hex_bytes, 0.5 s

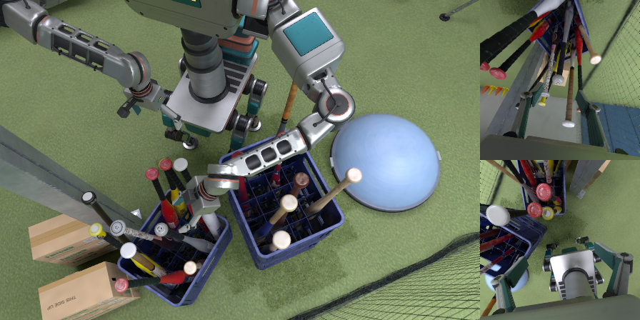R -312 942 545, 0 100 0, -93 0 38, 144. L -225 994 231, -57 80 -20, 30 -2 -95, 78. Camera 1837, -4 92 39, 100 4 0

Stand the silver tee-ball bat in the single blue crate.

8008018008008008000027D48037AD8078107F1749
